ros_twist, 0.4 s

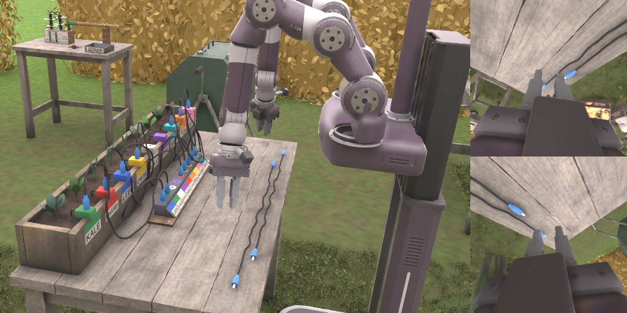R 347 -287 131, 3 -39 -92, 86 -46 22, 23. L 361 268 120, -2 28 -96, -90 -43 -11, 23. Base. Camera 151 1338 716, 16 -91 -39, -98 -20 5

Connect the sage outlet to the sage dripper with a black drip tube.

right_twist: {linear: {x: -0.065, y: 0.032, z: -0.076}, angular: {x: -0.35, y: 0.37, z: 0.48}}
right_gripper: {position: 0.023}
left_twist: {linear: {x: -0.067, y: 0.154, z: -0.038}, angular: {x: 0.46, y: 0.30, z: -0.47}}
left_gripper: {position: 0.023}
cmd_vel: {linear: {x: 0.000, y: 0.000}, angular: {z: 0.000}}
